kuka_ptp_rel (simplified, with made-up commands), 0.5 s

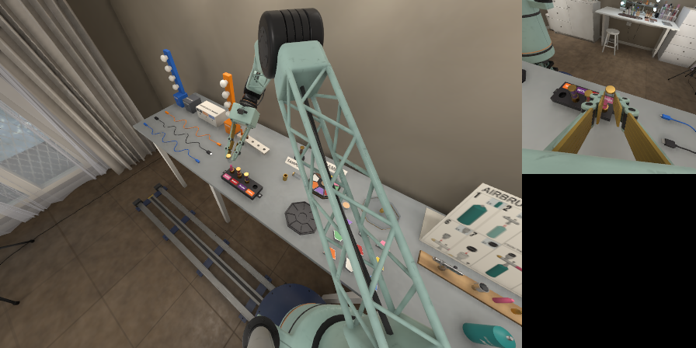R joints -41 64 69 30 91 28, 503 641 125, -78 -1 -63, -2 100 1, 23. Torso joints 146. Base. Camera 45 243 767, 53 27 -81, 45 -89 0

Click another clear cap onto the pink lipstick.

PTP_REL {A1 -0.19, A2 1.20, A3 -0.62, A4 -0.38, A5 1.48, A6 -1.37}
GRIP(0.5)
